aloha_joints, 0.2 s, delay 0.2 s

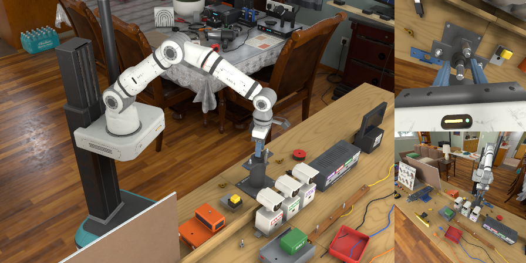R joints 0 42 75 0 64 -4, 701 -1 179, -1 0 -100, 6 -100 0, 40. Torso joints 490. Base. Camera 1039 -1200 1127, -37 73 -57, 90 44 -1
[0.001, 0.728, 1.305, 0.000, 1.117, -0.063, 0.36, 0.490, 0.000, 0.000, 0.000]

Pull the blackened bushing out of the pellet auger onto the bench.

[0.000, 0.745, 1.320, -0.001, 1.084, -0.140, 0.36, 0.490, 0.000, 0.000, 0.000]
